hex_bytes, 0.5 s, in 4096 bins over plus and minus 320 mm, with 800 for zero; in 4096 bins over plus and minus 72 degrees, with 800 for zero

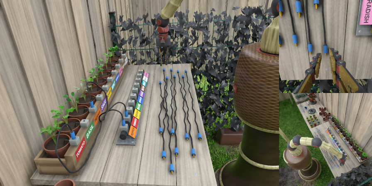R 128 516 1457, 0 100 7, -100 0 9, 22. Base. Camera 579, -3 45 89, 100 7 0

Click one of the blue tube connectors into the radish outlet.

84C7FF864800800800D51800800800
